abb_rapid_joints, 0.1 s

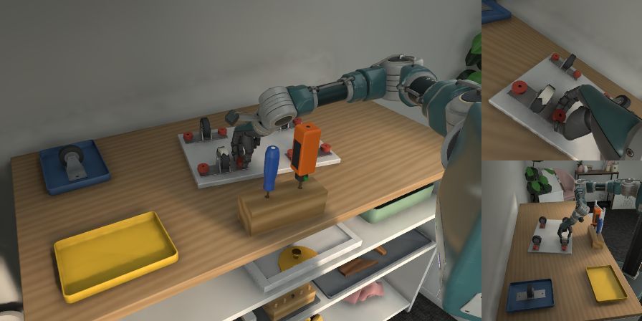R joints 70 71 -81 115 42 -79 95, 523 -327 37, 6 7 -100, 72 -69 0, 21, tips 16 30 124, 24 66 125, 6 66 125, -10 41 61, -21 40 55. Torso joints 610. Base. Camera 232 443 557, 30 -79 -54, -93 -37 3
MoveAbsJ [70.3,71.4,-81.3,115.2,42.4,-79.4,95.1], vmax, fine, tool0;
g_MoveTo 20.8;
Set_thumb [16.4,30.1,124.3];
Set_index [24.1,65.5,125.4];
Set_middle [6.1,66.2,125.0];
Set_ring [-9.7,40.7,60.9];
Set_little [-21.1,40.0,55.3];
Set_torso [609.6];
Set_base [0.0,0.0,0.0];

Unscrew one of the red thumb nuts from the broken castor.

MoveAbsJ [69.7,75.5,-81.0,115.2,45.1,-67.9,81.1], vmax, fine, tool0;
g_MoveTo 7.3;
Set_thumb [16.9,33.6,123.3];
Set_index [23.6,64.7,124.9];
Set_middle [6.1,64.7,125.1];
Set_ring [-9.8,40.7,61.9];
Set_little [-20.8,39.1,56.0];
Set_base [-0.1,0.0,0.0];
